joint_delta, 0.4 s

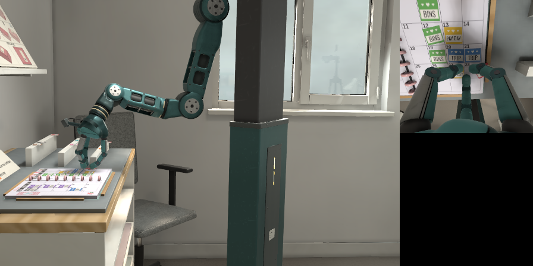R joints -48 7 98 28 -68 129, 331 344 906, 14 10 -99, 7 -99 -9, 14, tips 0 -16 152, 12 7 151, -14 8 151. Torso joints 794. Base. Camera -799 1478 1205, 52 -84 -12, -85 -53 2

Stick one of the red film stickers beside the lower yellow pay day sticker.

R523537464481443595501t500500501i501501501m500500501 B500500500
